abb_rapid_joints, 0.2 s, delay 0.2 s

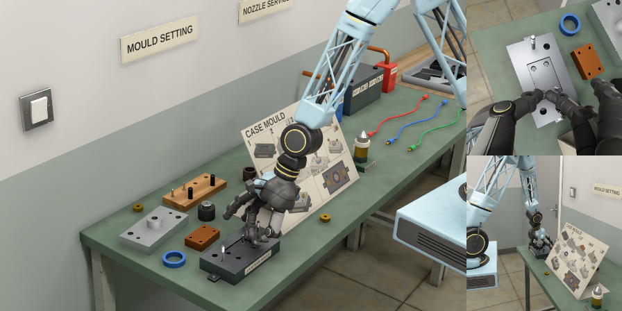R joints -26 27 18 133 25 0 29, 455 405 65, 18 34 -92, 96 -25 9, 1, tips 0 -14 176, 30 95 176, 0 11 178, -30 95 176. Torso joints 527. Base. Camera -574 1440 1023, 66 -61 -45, -67 -74 2
MoveAbsJ [-26.4,27.4,17.6,132.7,24.7,0.1,29.3], vmax, fine, tool0;
g_MoveTo 1.3;
Set_thumb [0.0,-13.6,175.9];
Set_index [30.3,95.1,176.3];
Set_middle [0.0,11.0,178.1];
Set_ring [-30.3,95.2,176.2];
Set_torso [527.2];
Set_base [0.0,0.0,0.0];

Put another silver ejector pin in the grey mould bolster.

MoveAbsJ [-26.4,27.7,17.8,132.7,24.7,-0.2,29.2], vmax, fine, tool0;
g_MoveTo 0.0;
Set_thumb [0.0,-9.2,174.3];
Set_index [30.3,94.8,176.4];
Set_middle [0.0,4.1,175.2];
Set_ring [-30.3,94.8,176.4];
Set_base [0.1,0.0,0.0];
